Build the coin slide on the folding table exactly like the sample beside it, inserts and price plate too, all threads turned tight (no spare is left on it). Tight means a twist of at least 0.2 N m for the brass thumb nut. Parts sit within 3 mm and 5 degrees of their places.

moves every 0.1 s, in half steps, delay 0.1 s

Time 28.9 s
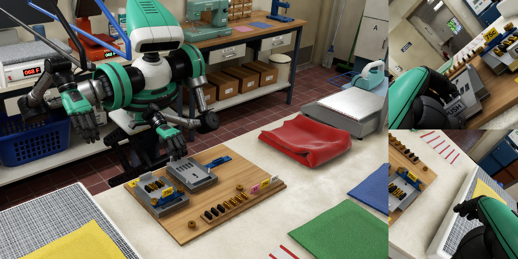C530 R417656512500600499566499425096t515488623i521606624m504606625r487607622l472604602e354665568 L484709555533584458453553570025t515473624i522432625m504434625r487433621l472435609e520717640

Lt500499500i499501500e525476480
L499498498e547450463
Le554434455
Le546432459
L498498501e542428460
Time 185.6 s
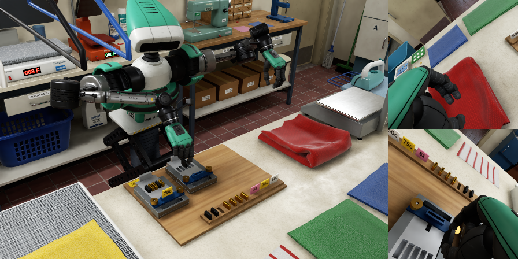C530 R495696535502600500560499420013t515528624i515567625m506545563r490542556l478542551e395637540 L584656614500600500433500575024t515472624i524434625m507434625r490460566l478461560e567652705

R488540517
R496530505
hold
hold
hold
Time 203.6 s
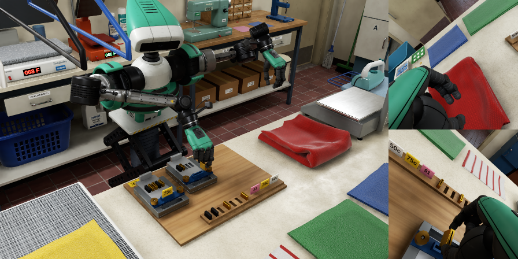C530 R509696533500600499561499421014t515527624i516566625m507545563r490542556l478542551e410632538 L584656614500600500433500575024t515472624i524434625m507434625r490460566l478461560e567652705

R432508566
R443518554e461508505
R463532534e478508502
R482538516
R495528504
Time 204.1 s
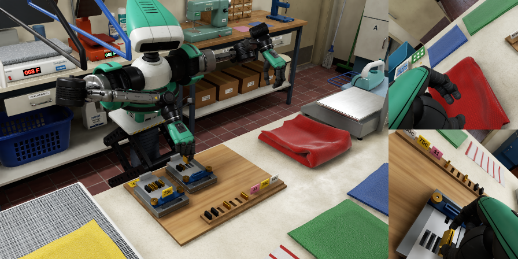C530 R497701544500600499561500421014t515527624i516566625m507545563r490542556l478542551e401634539 L584656614500600500433500575024t515472624i524434625m507434625r490460566l478461560e567652705

R500512500
hold
hold
R501500504500504503500
R501504507501506504500
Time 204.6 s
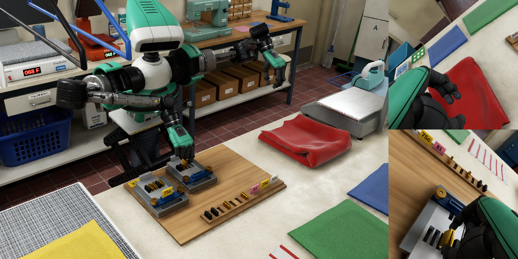C530 R497704544499600500560500420014t515527624i516566625m507545563r490542556l478542551e402635538 L584656614500600500433500575024t515472624i524434625m507434625r490460566l478461560e567652705

R501506504500504503500
R500508500
R498508497
R498508497
R498508497
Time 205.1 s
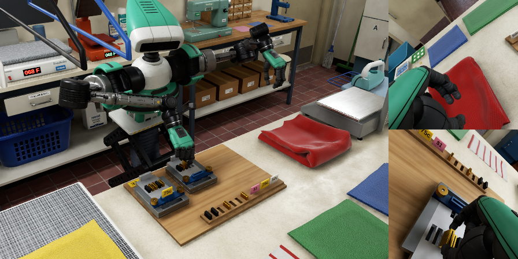C530 R497706544498600500559501419014t515527624i516566625m507545563r490542556l478542551e403635538 L584656614500600500433500575024t515472624i524434625m507434625r490460566l478461560e567652705

R499508498
R500510500
R500514503
hold
hold
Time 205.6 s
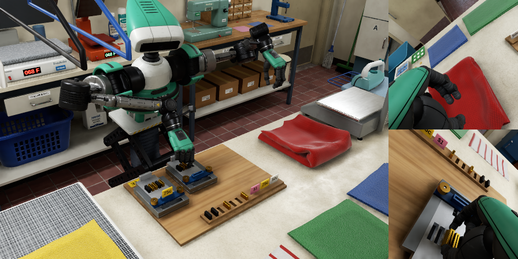C530 R497709544498600500559501419013t515527624i516566625m507545563r490542556l478542551e404637538 L584656614500600500433500575024t515472624i524434625m507434625r490460566l478461560e567652705

hold
R500500500t502511498i501490498
Rt500504499i500497499
Rt500499500i500501500
Rt500499500
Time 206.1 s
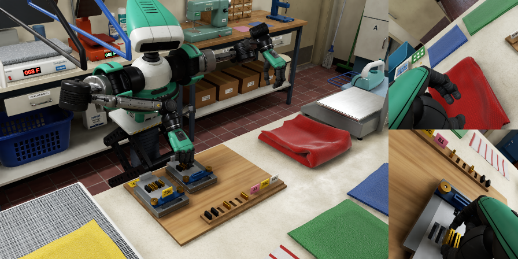C530 R497709544498600500559501419015t515526624i515568625m507545563r490542556l478542551e404637538 L584656614500600500433500575024t515472624i524434625m507434625r490460566l478461560e567652705

Rt500498500i501501500
Rt500498500i500502500
Rt500498500i500502500
Rt500498500m500500502r500499501l500499501
R500496500i500502500m500499506r500497503l501498503
R502478499m500498507r500498506l501498505
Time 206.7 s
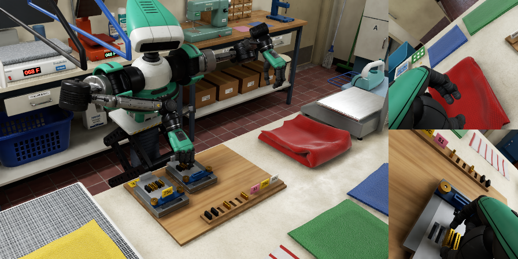C530 R497709544498600500559501419020t515523624i516570625m507545564r490542557l478541551e404637538 L584656614500600500433500575024t515472624i524434625m507434625r490460566l478461560e567652705

R504460492t500498500i499502500m499499507
R511454471i499502500m499500505r500500503e493482508
R521462448r500500502l500500502
R532478424500498500500m500500502r500500502
R540492408r500500502l500500502
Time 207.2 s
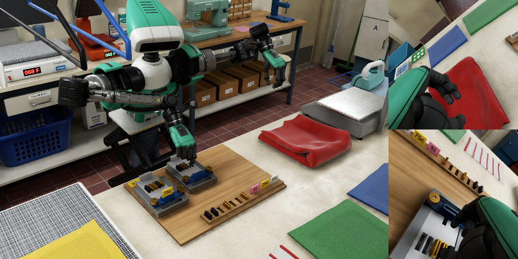C530 R499701539498600500559501419022t515521624i515573625m506543573r490540562l479539556e403634539 L584656614500600500433500575024t515472624i524434625m507434625r490460566l478461560e567652705

R541500400502498499500r500500502e528506493
R541500400500498497500r500500502l500500502e534504494
R541500400e536504495
R541500400499498498500
R541500400499496498500l501500500
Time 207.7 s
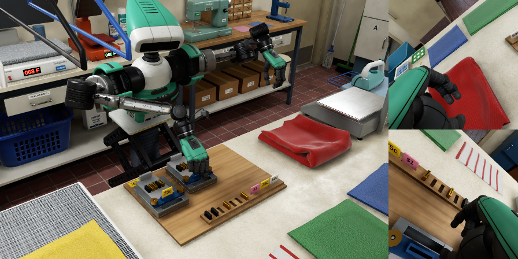C530 R511700512498600501560502420022t515521624i515574625m506543574r490540566l478539559e413636537 L584656614500600500433500575024t515472624i524434625m507434625r490460566l478461560e567652705

R541500400
R541502402498498497500
R537502411498498497500e560518499
R527510434
R518516458
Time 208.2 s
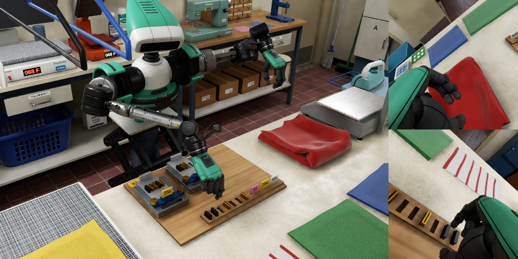C530 R521700488499600501562501422022t515521624i515574625m506543574r490540566l479539559e427641536 L584656613500600500433500575024t515472624i524434625m507434625r490460566l478461560e567651705

R508516481
hold
hold
hold
R500512503
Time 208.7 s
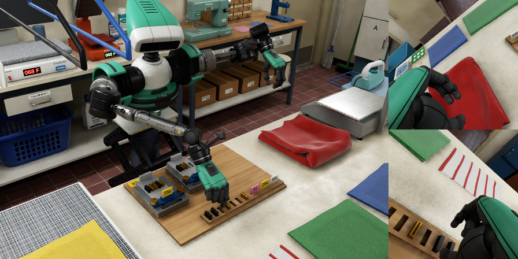C530 R523702484500600500562500422022t515521624i515574625m506543574r490540566l479539559e429642536 L584656614500600500433500575024t515472624i524434625m507434625r490460566l478461560e567652705

R500524503
R498532501
R498530501t500501500i500498500
R498530501500502500500t501503500i501497500
R498524501t500501500i500499500
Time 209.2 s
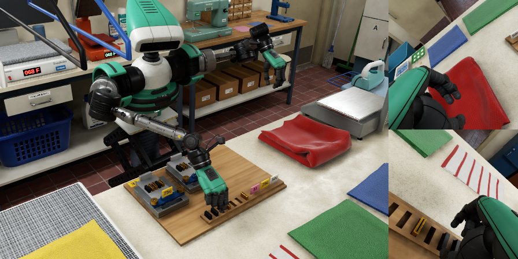C530 R523708485500600500562500422021t515521624i515573625m506543574r490540566l479539559e429645535 L584656613500600500433500575024t515472624i524434625m507434625r490460566l478461560e567652705

R500514500t500504500i500496500
Rt500499500i499500500
hold
Rt500501500i500498500
Rt500504500i500495500
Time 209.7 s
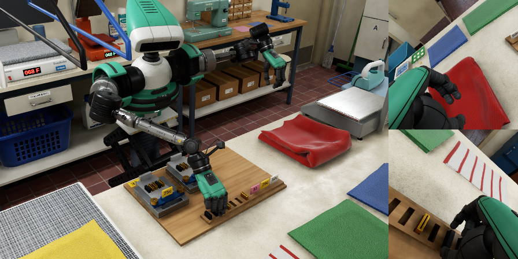C530 R523711485500600500562500421020t515522624i515572625m506543574r490540566l479539559e429646535 L584656614500600500433500575024t515472624i524434625m507434625r490460566l478461560e567652705

hold
Rt500504500i500495500
Rt500501500i500498500
Rt500506498i501493498m500501499r500500499l500500499
Rt501512497i502488496m500500497r500500497l500500497
Rt501514496i502487496m500500497l501500497
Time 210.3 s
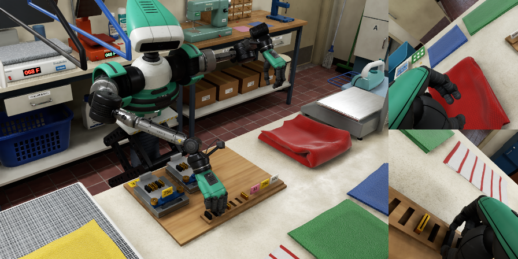C530 R523711485500600500562500421014t515526624i515567625m506543573r490540565l479539559e429646535 L584656614500600500433500575024t515472624i524434625m507434625r490460566l478461560e567652705

Rm500500497r500500497
Rm500500497r500500497l501501498
Rt501513497m500500497l500500498
Rm500500497r500500497l500500498
Rm500500497l500500498
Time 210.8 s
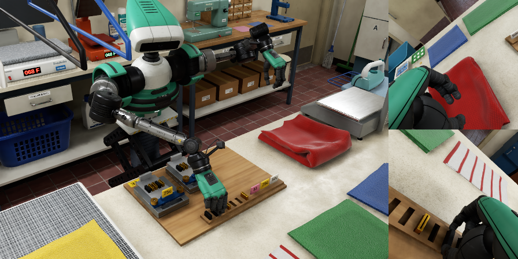C530 R523711485500600500562500421013t515527624i516566625m506543568r490540560l479539555e429646535 L584656614500600500433500575024t515472624i524434625m507434625r490460566l478461560e567652705

R498496501m500500497r500501497l500501498
R498478501
R498456501m500501498l500501498e495478504
R499436508r500501499e491472505
R493430521e482468504
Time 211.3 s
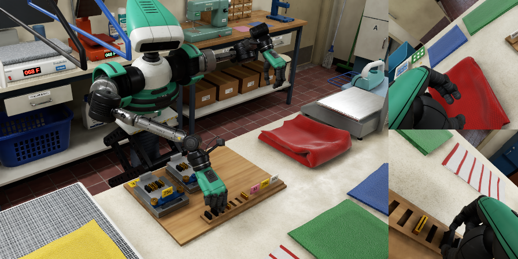C530 R523706485500600500562500421013t515527624i516566625m506544564r490541557l478541552e428643536 L584656613500600500433500575024t515472624i524434625m507434625r490460566l478461560e567652705

R483444546e465466504
R473468572t502513497m500501499r499501499l500501500e448466505
R467486594
R464496604
R462500608501502502500
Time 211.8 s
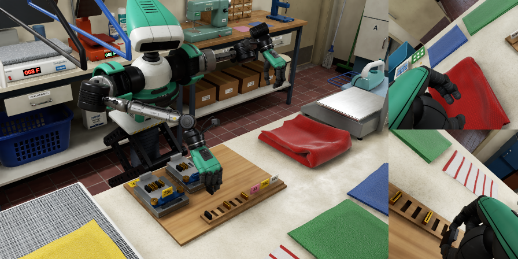C530 R517696501500600499562499421014t516527624i516566625m506545563r490542556l478542551e416636537 L584656614500600500433500575024t515472624i524434625m507434625r490460566l478461560e567651706

R462502608e458486508
R462500608e462484509
R462500608e466488509
R462498608e473490508
R463502605501502502500e482492506
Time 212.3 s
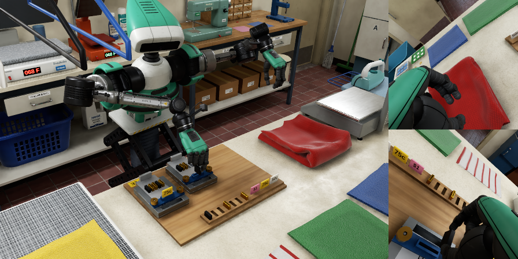C530 R507696528500600499561499421014t516527624i516566625m506545563r490542556l478542551e406633539 L585656614500600500433500575024t515472624i524434625m507434625r490460566l478461560e567652705

R467510591e491492505
R474522574
R484534545
R494540522
R499530506
